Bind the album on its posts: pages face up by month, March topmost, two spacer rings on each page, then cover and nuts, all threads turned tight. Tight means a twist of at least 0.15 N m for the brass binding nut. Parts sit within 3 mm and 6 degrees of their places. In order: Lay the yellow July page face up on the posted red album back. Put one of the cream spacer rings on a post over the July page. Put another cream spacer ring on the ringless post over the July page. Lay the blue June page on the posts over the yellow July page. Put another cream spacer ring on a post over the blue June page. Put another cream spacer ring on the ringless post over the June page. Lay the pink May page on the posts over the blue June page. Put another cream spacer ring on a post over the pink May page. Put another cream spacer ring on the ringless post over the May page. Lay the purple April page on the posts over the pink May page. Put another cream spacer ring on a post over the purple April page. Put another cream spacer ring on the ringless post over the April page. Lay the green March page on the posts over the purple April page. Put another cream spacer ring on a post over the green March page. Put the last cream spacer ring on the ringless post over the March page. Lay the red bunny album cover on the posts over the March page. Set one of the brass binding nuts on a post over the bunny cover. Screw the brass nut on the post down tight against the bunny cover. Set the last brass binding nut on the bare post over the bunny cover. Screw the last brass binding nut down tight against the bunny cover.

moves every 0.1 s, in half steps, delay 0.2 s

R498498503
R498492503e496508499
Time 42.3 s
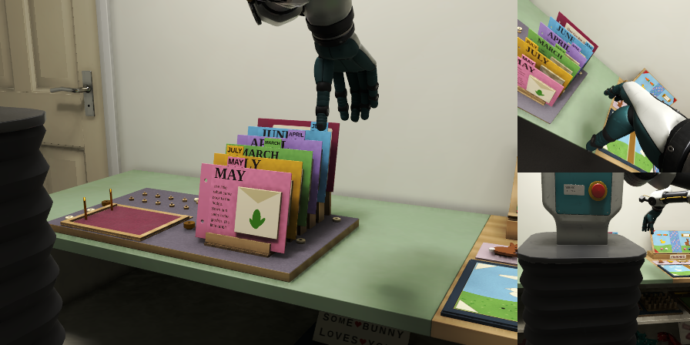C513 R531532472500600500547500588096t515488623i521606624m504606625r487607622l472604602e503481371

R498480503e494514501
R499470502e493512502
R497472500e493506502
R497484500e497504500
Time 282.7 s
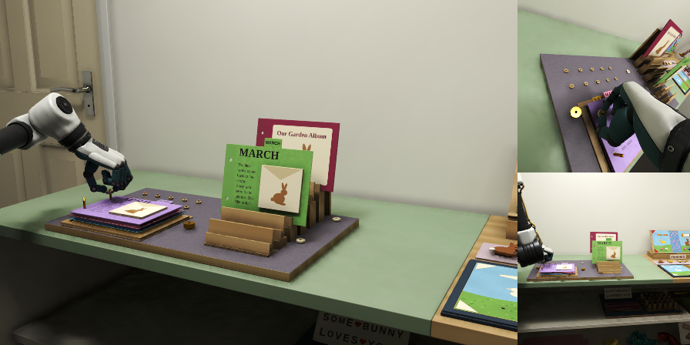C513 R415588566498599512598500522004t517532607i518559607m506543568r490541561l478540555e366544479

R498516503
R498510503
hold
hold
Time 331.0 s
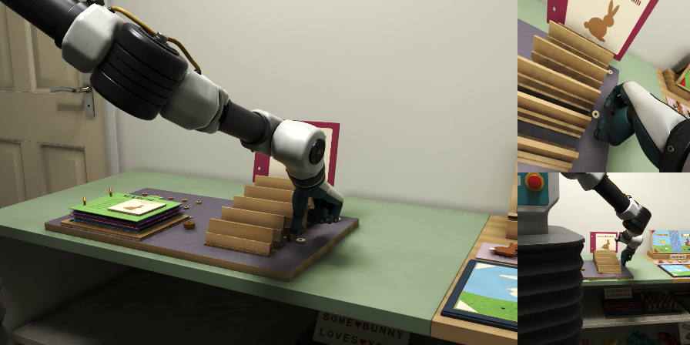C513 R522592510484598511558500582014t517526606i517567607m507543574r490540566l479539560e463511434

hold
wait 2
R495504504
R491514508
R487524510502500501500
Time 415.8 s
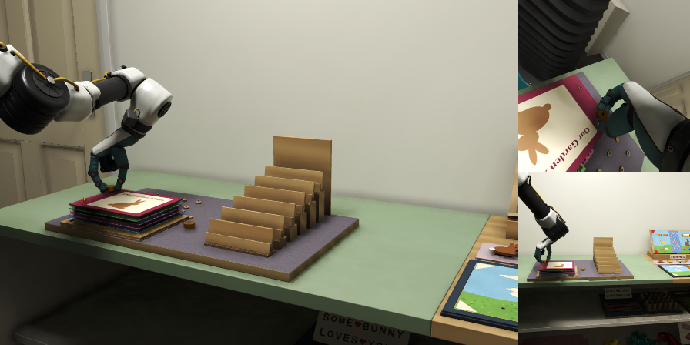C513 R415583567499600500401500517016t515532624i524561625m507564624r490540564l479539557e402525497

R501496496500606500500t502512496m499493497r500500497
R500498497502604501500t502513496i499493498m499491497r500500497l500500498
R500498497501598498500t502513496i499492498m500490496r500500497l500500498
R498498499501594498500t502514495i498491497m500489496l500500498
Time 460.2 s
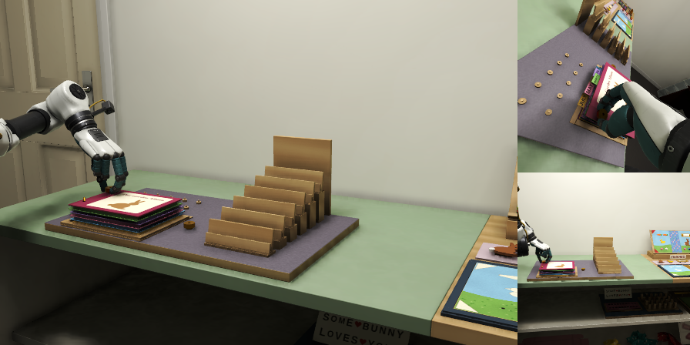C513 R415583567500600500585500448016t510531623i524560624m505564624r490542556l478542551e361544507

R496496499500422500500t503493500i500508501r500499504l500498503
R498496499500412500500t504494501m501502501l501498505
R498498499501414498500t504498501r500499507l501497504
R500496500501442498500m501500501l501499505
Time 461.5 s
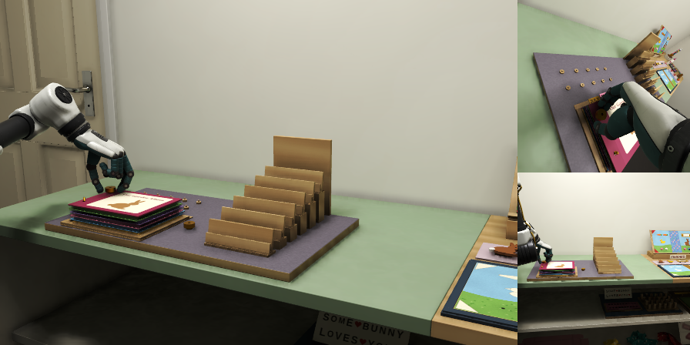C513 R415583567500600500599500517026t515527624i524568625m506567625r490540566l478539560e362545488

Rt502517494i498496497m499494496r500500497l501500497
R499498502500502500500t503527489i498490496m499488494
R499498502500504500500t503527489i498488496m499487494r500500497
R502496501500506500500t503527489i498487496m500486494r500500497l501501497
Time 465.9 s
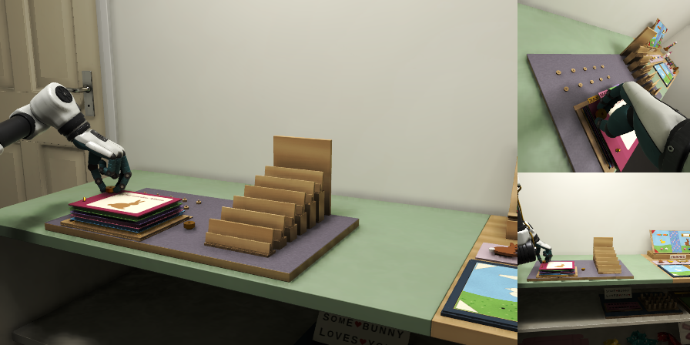C513 R415583567500600500600500504015t515532624i524561625m506562625r491541558l479540553e361546491

R497496500500566500500i497488495r499501499l500501499
R500496500500566500500
R501496498500568500500t508527489i497488496r499501499l500501499
R500496497498554499500
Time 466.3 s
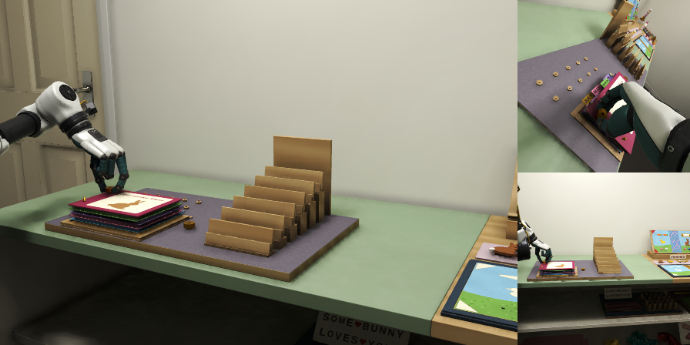C513 R415583567500600501593500464013t510533623i524560624m506562625r490542557l478541551e360545502

R500496497497530500500t512526490i497490497r500501499
Rt514525490i497492497
Rt515524491i497493497m499486494
Rt516523492m499487494
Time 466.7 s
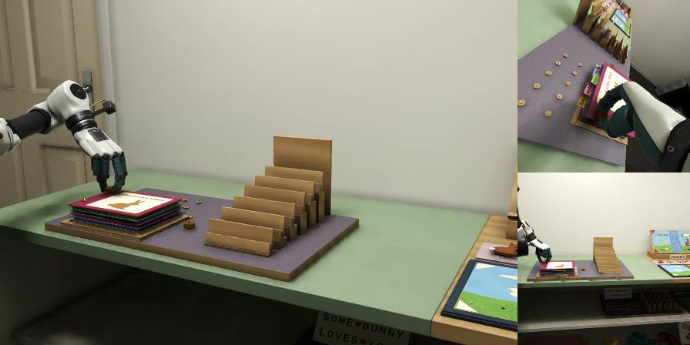C513 R415583568500600500581500442012t507533623i524558624m506563625r490543556l478542551e361543509

Rt512521493i498493497m500488495
R498498496500498500500t505511497i499496499m500494498
R498498496500494500500t497500500i500499500m501500500
R497498498500482500500t497498499i500502500m500502500
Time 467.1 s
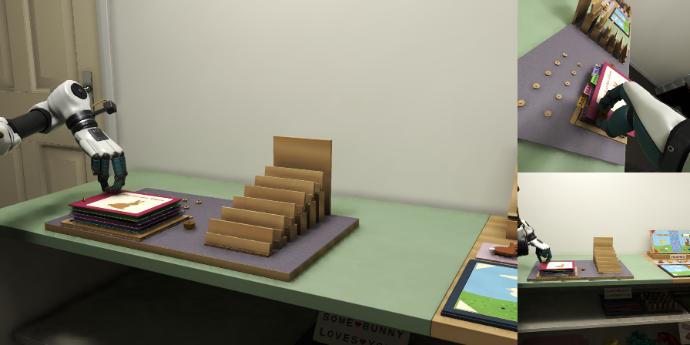C513 R415583567500600500582500442014t512532624i524559625m506563625r490543556l478542551e361543509

R497498498500466500500t497497499i500504500m500504500
R496498499500446500500t500494500i500508500m500508500r500499502l500499502
R496498499502428501500t503493501i500509500m500508500r500499504l500499503
R496498499502416501500t504496501i499508500m500508500r500497505l501498506
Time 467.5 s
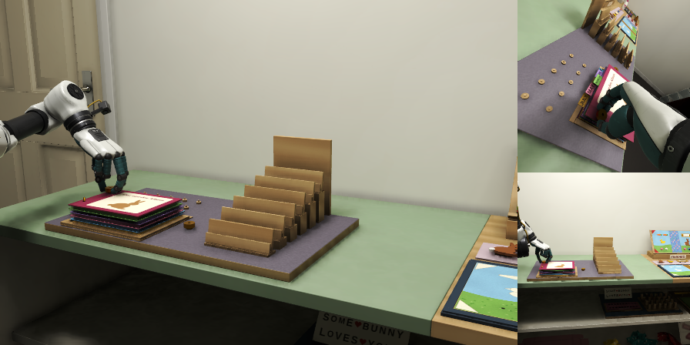C513 R415583567500600499591500459022t510528623i524564625m506566625r490542556l478541551e360544504

R498498499501412498500t504499500i499503500r500499506l500499504
R500496500501430498500
R500496500501462498500r500500504l500500502
Rm500499500r500500502
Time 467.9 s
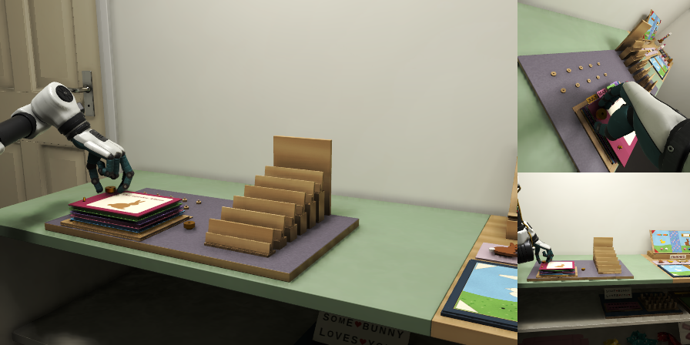C513 R415583567500600500599500512033t514524624i523570625m506574625r490540563l478540556e362545489

Rm500496500r500500502
Ri500499500l501500502
Rt500505501i500495501m500494501r500500501
Rt500510501i500490501m500489501
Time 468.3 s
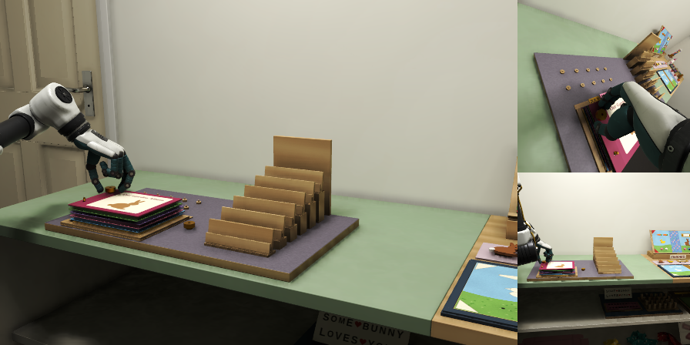C513 R415583567500600500599500517031t515524624i523570625m506571625r490540565l478540558e362545488

R498498499t500508500i500492500m500492500
R498498499500502500500t501508498i500496499m500495498r500500499
Rt502518493i499493497m500494496r500500497l500500498
R500498500500502500500t503527488i498488495m500489494
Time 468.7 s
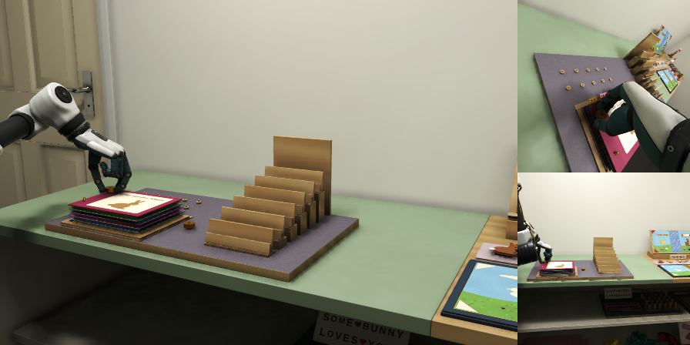C513 R415583567500600500599500516018t515530625i524563626m506563626r490540566l479540559e362545488

R499498502500502500500t503528489i498487495r500500497l501500497
R500496500500504500500t504528489i498485495m499488495r500500497
R500496500500506500500l501501498
R500496500500514500500r500500497l500500498
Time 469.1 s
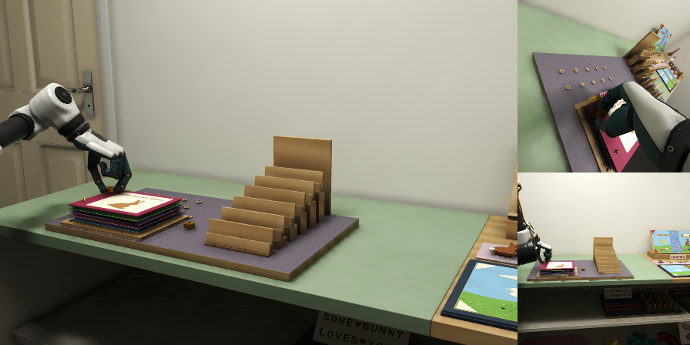C513 R414583567500600500599500515015t514532624i524562625m506562624r490540562l479540556e362545488

R499496502500524500500t504528488l500500498
R499498502500542500500r500501497l500500498
R499498502498556499500
R499496502498566499500t507528488i497487495r500501498l500501498
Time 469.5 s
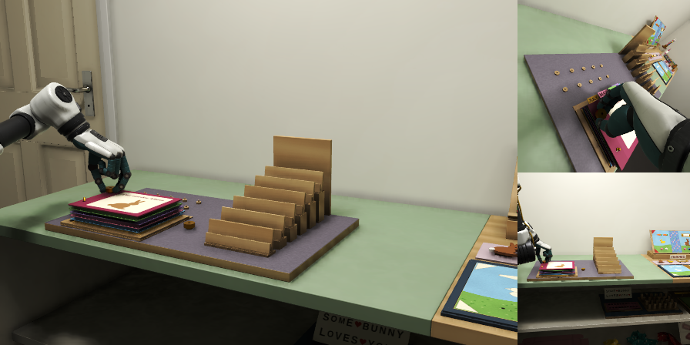C513 R415583567500600501600500500014t512532624i524561625m505561624r490540559l479540554e361546492

R500496500500568500500
R500498500500568500500t509527489i497488495r499501498l500501498
R501496498499560502500
R500496497499540502500
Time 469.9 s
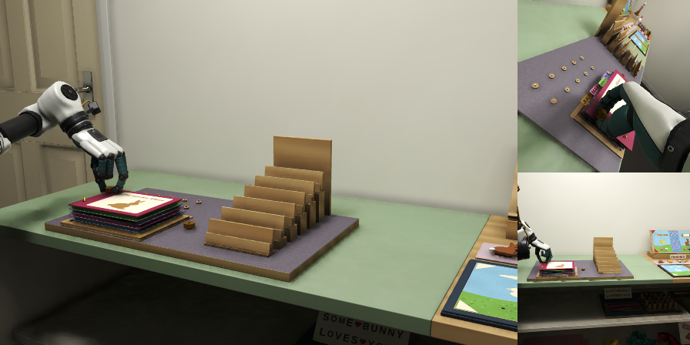C513 R415583567500600501590500457014t510532623i524561625m505562624r490541557l478541552e360544504

Rt511527489r500502499
hold
hold
Rt509519493i498492497m500492497
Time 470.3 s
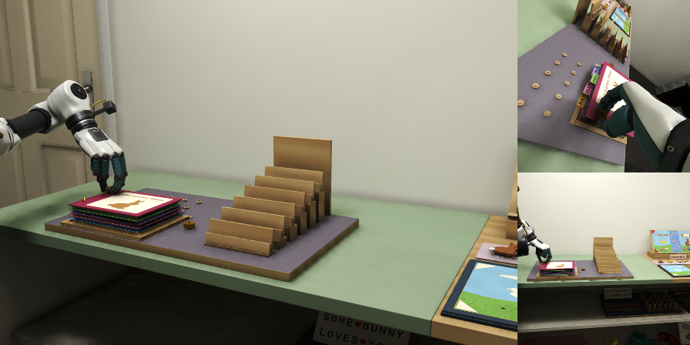C513 R415583567500600500581500442014t510532623i523560625m505562624r490543556l478541551e361543509

Rt502506498i499497499m500498499r500499500
Rt499499500i500501500m500502500
Rt499497500i500503500m500504500
Rt500495500i500505500m500506500l500500501
Rt503493500i500509500m500508500r500498503l501498503
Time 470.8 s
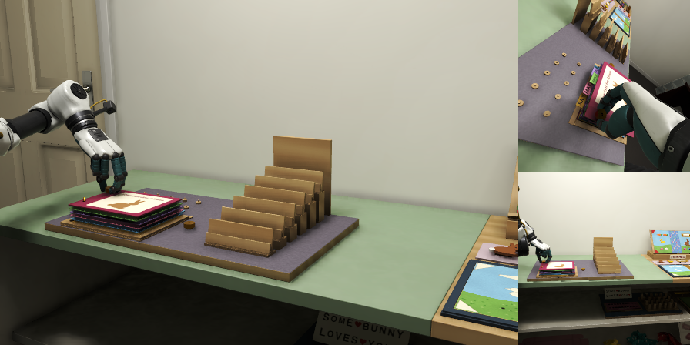C513 R415583567500600500582500442018t510529624i523562625m505563624r490542556l478541551e362543509

Rt504494501i500506501m501505501r500498506l501498505
Rt504497501r500499505l500499503
R497494500r500500503l500500502
R497486500t501501500r500501504l500500502
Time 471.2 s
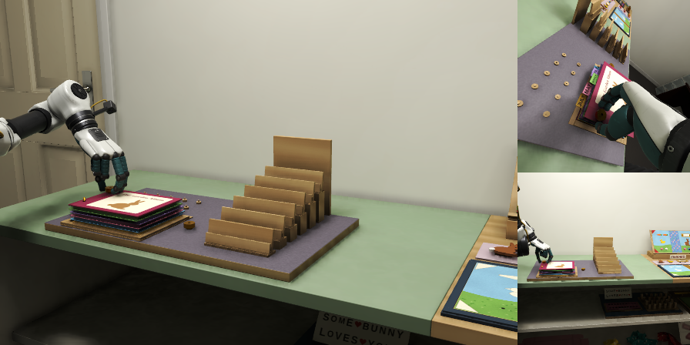C513 R415583567500600500582500442033t513523624i523570625m506570625r490540560l479539555e362543508

R497474500t501501500
R497466500r500500502
R498468499r500500502l500500502
R498478499
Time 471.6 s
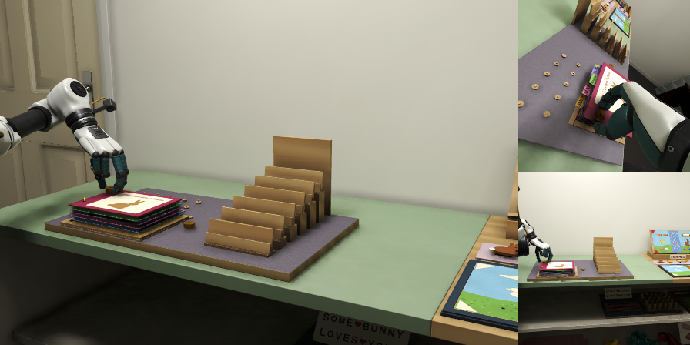C513 R415580567500600500582500442032t515523625i523570626m506570625r490541564l478539557e362543509

Rr500499501
Rr500499501l501500501
hold
Ri500501500m500501500
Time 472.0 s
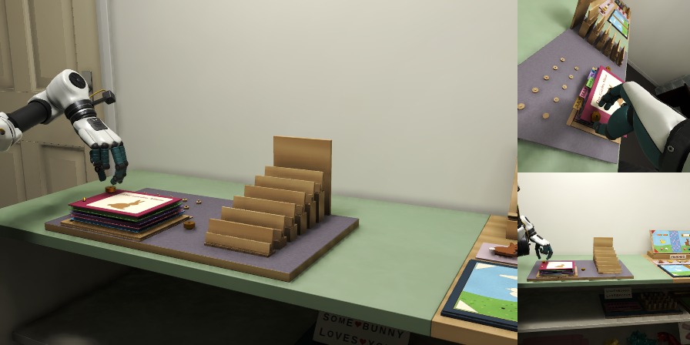C513 R415577567500600500582500442032t515523625i523570626m506570625r490540566l479539559e362543509

R506496495500496500500t500498500i500502500m500502500
R521494486500492500500
R547490471500482500500
R575484452501470498500i500501500
R596482437501460498500
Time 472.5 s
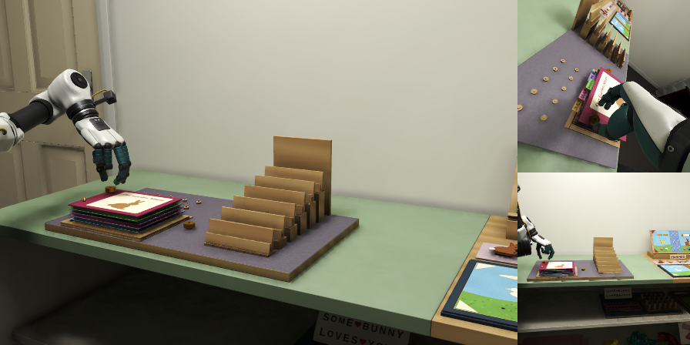C513 R419577565499600500585500447035t515522625i523572626m506572625r490540566l479539559e366543505

R604480433500456500500
R605484432500452500500
R602492432500450500500
R595510432500446497500
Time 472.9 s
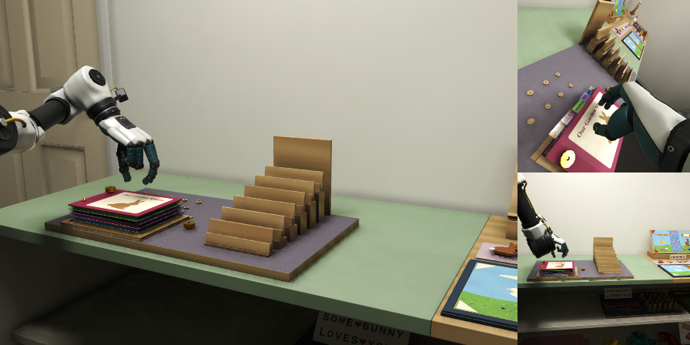C513 R439574552500600500596500472036t515521625i523572626m506572625r490540566l479539559e388536483

R588528434501444498500
R577542438500444500500
R570548445500446500500
R553542457500456500500
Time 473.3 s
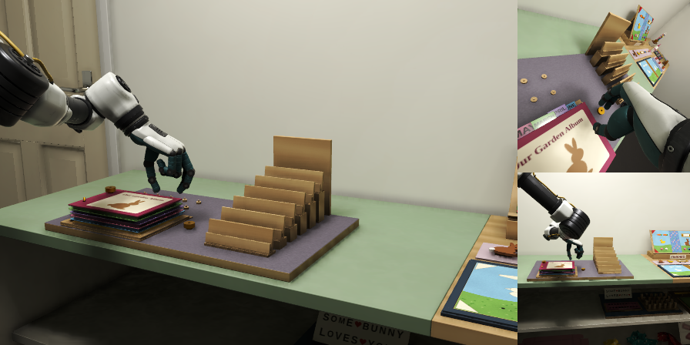C513 R456579539500600500600500509036t515521625i523572626m506572625r490540566l479539559e410510461

R537528471501470498500
R519514485501484498500
R508504493
R500498500500498500500
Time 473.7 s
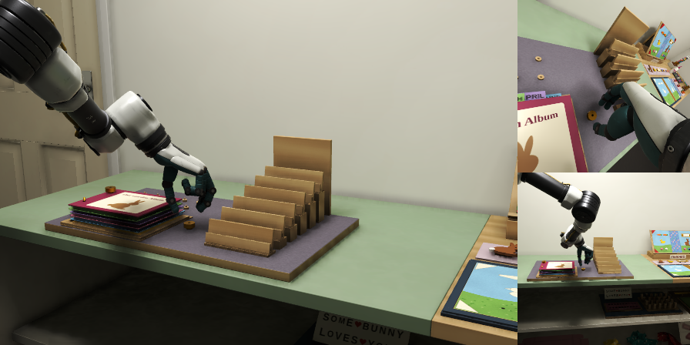C513 R464586532500600500595500531036t515521625i523572626m506572625r490540566l479539559e415500457

R499496502
hold
hold
hold
hold
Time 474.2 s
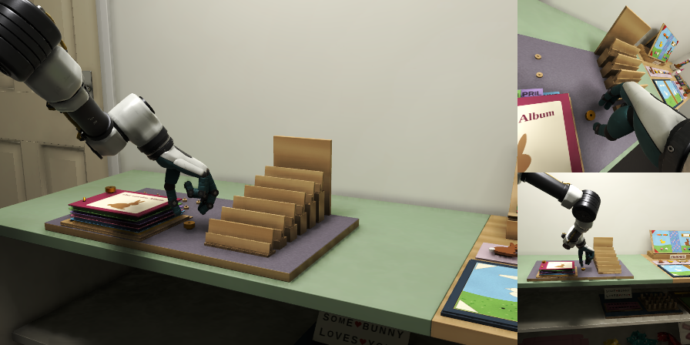C513 R465586532500600500595500532036t515521625i523572626m506572625r490540566l479539559e415500457

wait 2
R495508506
R494520511
R492532514
R493534512
R494528508
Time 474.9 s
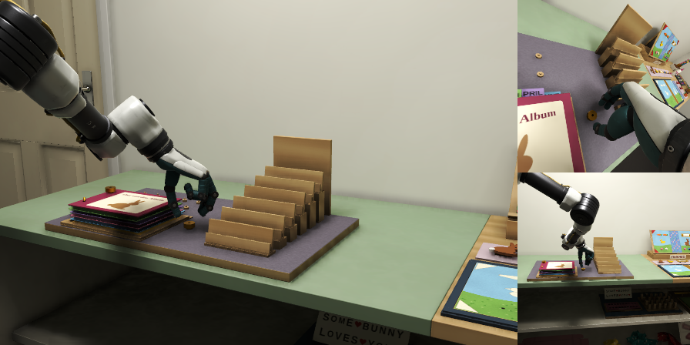C513 R464589533500600500595500532036t515521625i523572626m506572625r490540566l479539559e410508458

R496518505
hold
hold
hold
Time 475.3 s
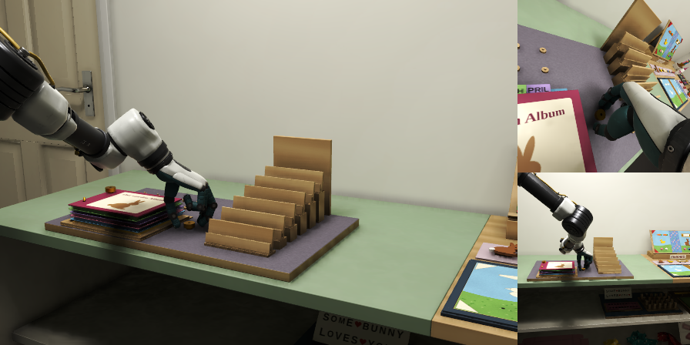C513 R463594535500600500595500532036t515521625i523572626m506572625r490540566l479539559e406515460

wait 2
Rt500506500i500494500m500495500
hold
Rt500506500i500494500m500495500
Rt500505500i500494500m500495500
Rt500505500i500494500m500495500
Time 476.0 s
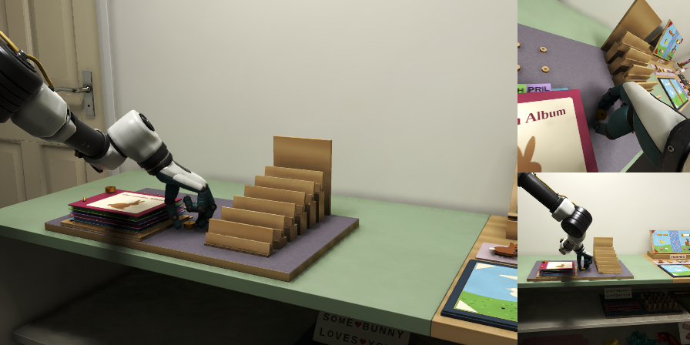C513 R463594535500600500595500532026t515526625i523567626m506568625r490540566l479539559e406515460

Rt500505500i500494500m500495500
Rt500500499i500493500m500495500
Rt500504499i500498499m500499499
Rt501509497i499497498m500497498r500500498l500500499
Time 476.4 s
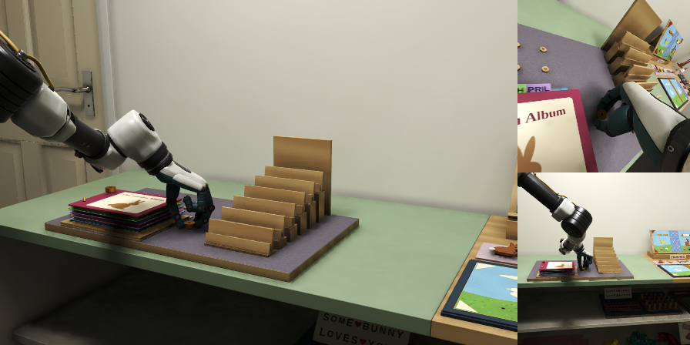C513 R464594535500600500595500532018t515530625i524562626m506563626r490540566l479539559e406515460

Rt501515496i499497498m500497498r500500497l500500497
R499498502i499495498m500495498
Rt501511497r500500497
Ri499494498r500500497l501501498
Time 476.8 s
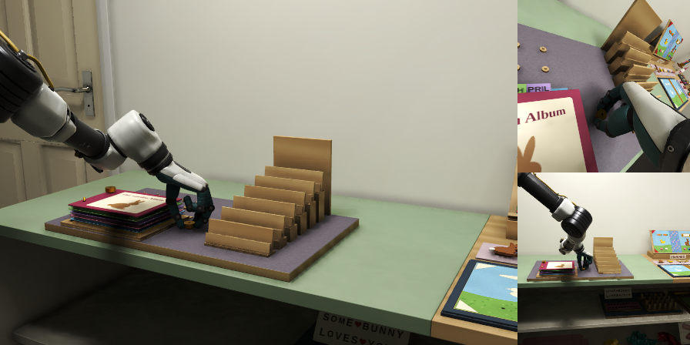C513 R464594535500600500595500532016t515531624i524561625m506563625r490540564l479539557e406515460

Rl501501498
Rr500500497l501501498
R499494502r500500497l500500498
R497482500
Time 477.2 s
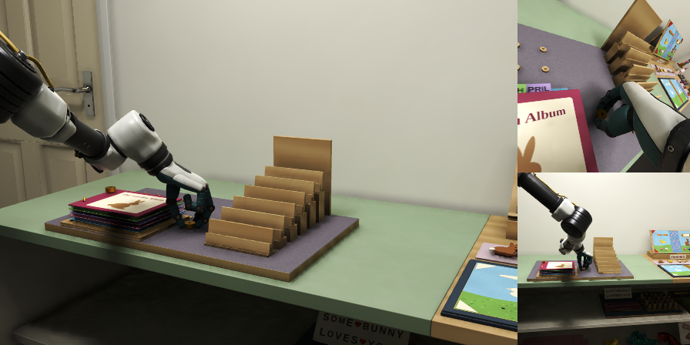C513 R464594535500600500595500532016t515531624i524561625m507563625r490540561l479540554e406515460

R499468502500498500500r500501497l500500498
R502458507500488500500
R505454514500472500500
R508462526500452500500r499501499l500501499
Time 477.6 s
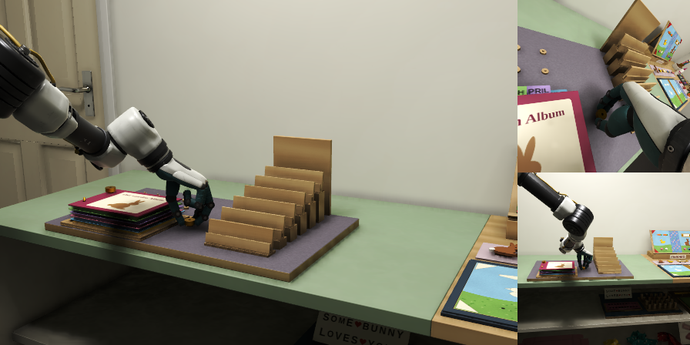C513 R464591535500600500594500533016t515531624i524561625m507563625r491540558l479540552e410509458

R509474534500438500500
R510482536500434500500
R510484533500436500500r500502499
R510484530500442500500
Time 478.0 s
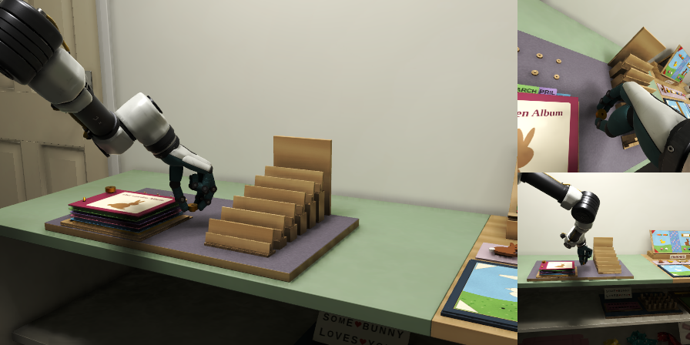C513 R465585540500600500579500561016t515531624i524561625m507563625r490541557l478541551e416499459

R509486527500450500500
R507486523500454500500
R506486522500454500500
R503486522500454500500
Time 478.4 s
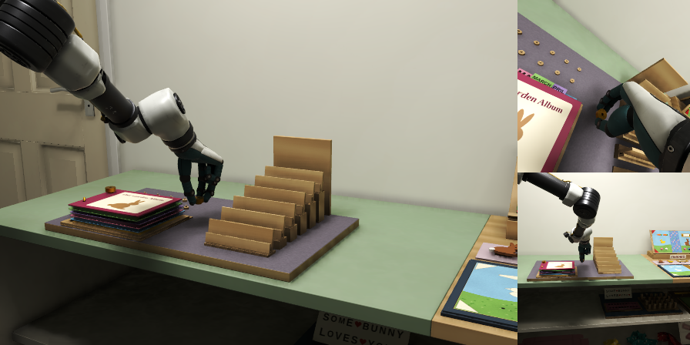C513 R468583545499600500552500586016t515531624i524561625m507563625r490543556l478541551e419496464

R500488523500454500500
R493486525500450500500
R481482528500446500500
R467480527501444498500
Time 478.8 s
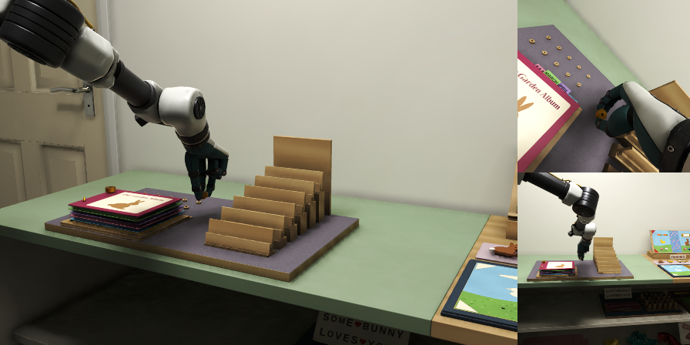C513 R469581549499600500524500597016t515531624i524561625m507563625r490543556l478541551e421497470

R453480525501444498500
R439480521500448500500
R425478518500452500500
R413478514500458500500
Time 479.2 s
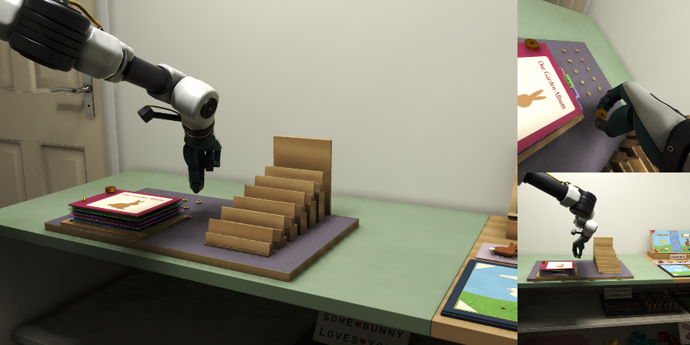C513 R463579555500600500488500599016t515531624i524561625m507563625r490543556l478541551e421498474

R399478511500464500500
R388478508500468500500
R377476506500470500500
R376478504499468502500
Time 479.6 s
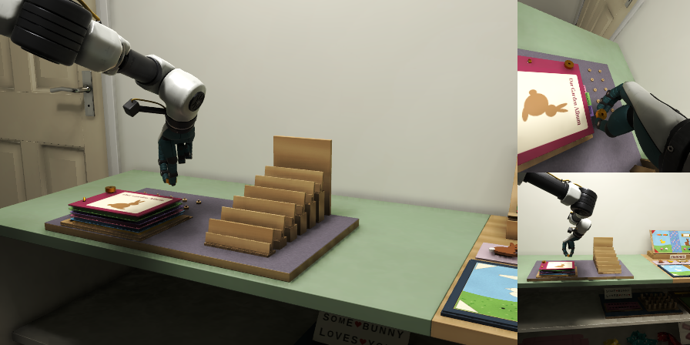C513 R446575558500600500461500592016t515531624i524561625m507563625r490543556l478541551e423493472

R380482502499466502500
R396488501500462500500
R408494498500458500500
R428500495500452500500
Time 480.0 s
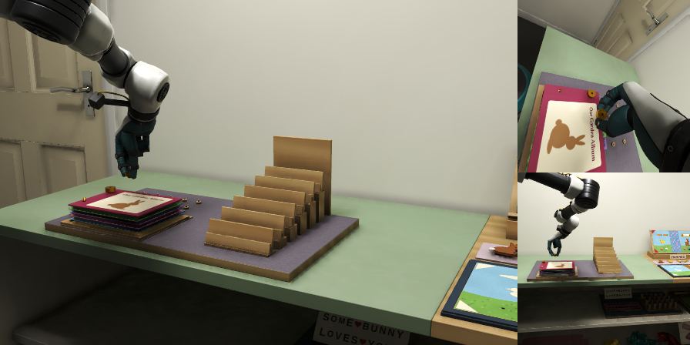C513 R423572558500600500442500582016t515531624i524561625m507563625r490543556l478541551e424489470

R442506493499444502500
R456510492499438502500
R467516490499434502500
R479518489500436500500
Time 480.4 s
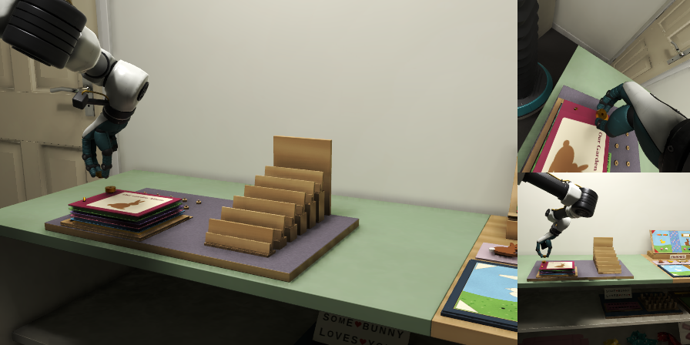C513 R410572557500600500419500558016t515531624i524561625m507563625r490543556l478541551e418504471

R484518488500440500500
R489514489500448500500
R490510490498456499500
R492506494498468499500
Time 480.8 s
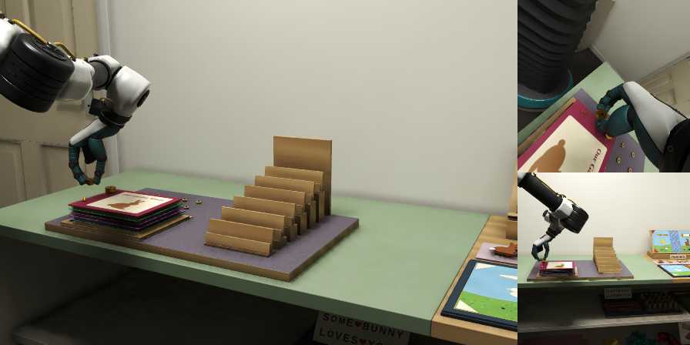C513 R406576555500600501402500520016t515531624i524561625m507563625r490543556l478541551e410517479

R494504495498480499500t502511497m499494497
R495500496500488500500
hold
hold
